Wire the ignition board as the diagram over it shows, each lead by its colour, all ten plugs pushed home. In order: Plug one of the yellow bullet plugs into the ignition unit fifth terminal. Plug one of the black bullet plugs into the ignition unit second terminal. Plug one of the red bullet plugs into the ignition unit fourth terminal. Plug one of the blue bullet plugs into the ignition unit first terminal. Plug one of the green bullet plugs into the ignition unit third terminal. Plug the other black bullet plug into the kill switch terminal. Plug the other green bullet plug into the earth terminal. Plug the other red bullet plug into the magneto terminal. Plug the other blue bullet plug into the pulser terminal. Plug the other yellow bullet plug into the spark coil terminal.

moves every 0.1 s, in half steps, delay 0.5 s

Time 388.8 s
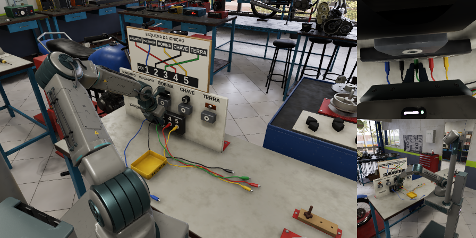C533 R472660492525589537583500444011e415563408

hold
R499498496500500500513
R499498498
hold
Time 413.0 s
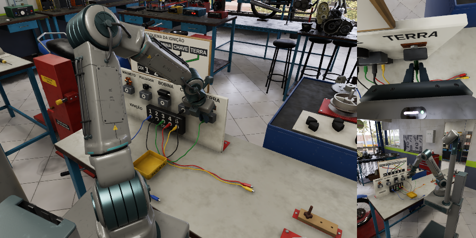C533 R521635460525589538583500444024e451532392

R496484493
R492472482500502500500
R490466470500506500500
R492466450500514500500
R496470434500522500500
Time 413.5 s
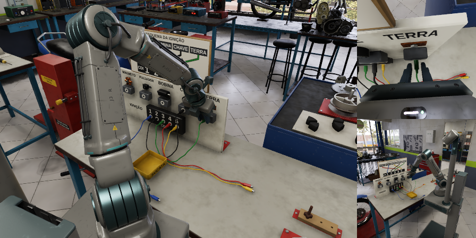C533 R521634460525589538583500444024e450532391

R499480418500530500500e453492458
R505488410498534501503e445500467
R515494409498538501500e448508483
R531496414500538500500e460514498
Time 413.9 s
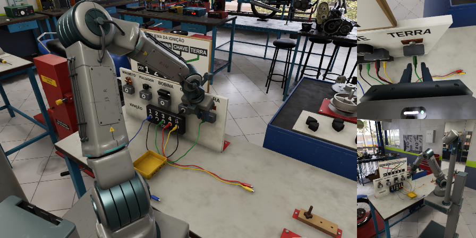C533 R519629455526589537581500442024e448530387

R549498423500540500500e477516520
R564500431498540501500
R576500436498540501500
R580502441498538501500
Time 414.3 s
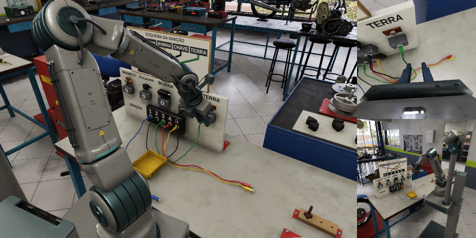C533 R519625439533589531568500426027e440528378

R576512448500538500500
R569526459500540500500
R559546475499540498500
R552564485497540499500
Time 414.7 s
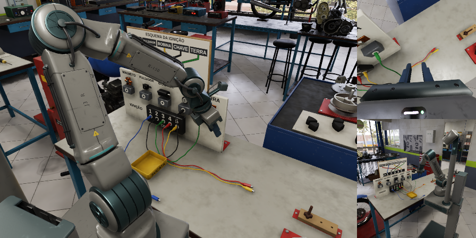C533 R532625422540590519542500409027e436531382

R542578495500538500500e539566597
R538586500500538500500e541574594
R537588503500538500500e541582588
R535586504500538500500
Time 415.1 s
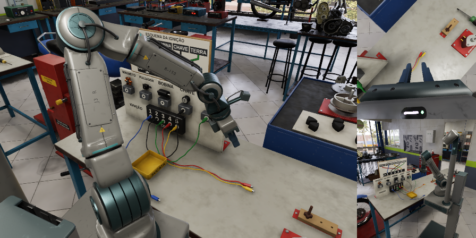C533 R545628414543590509519501402027e443534391

R532578502500534500500
R526568502502530499500
R519550500502522499500
R511532501500514500500
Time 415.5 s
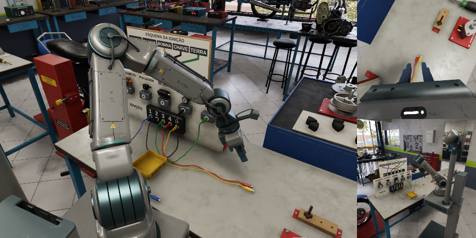C533 R554647413544590495488500401027e453550414

R506512500500506500500
hold
hold
hold
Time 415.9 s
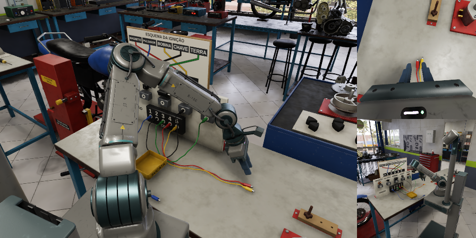C533 R560660414541590486469500405027e458563424

hold
R509510495500502500482
R520524489500504500500
R532538483500506500500
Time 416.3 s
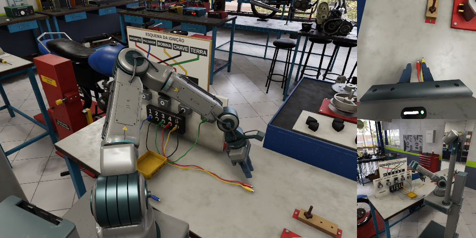C533 R561663414541590484465500406027e461567427

R536544482500508500500e547532516
R529544485e540532514
R518542490500504500500
R507532496
R502522499500500500516
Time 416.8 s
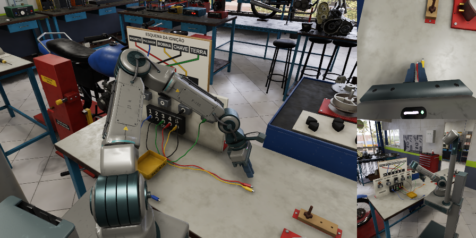C533 R562665413541590484464500407007e463568427

R498510501
R496504499500500500529
R494500500
R494500502
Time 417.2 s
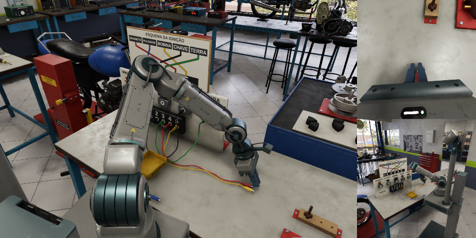C533 R568674410540590482460500408007e471574430

R494500502
R490500503500500500486
R483500507
R478500511
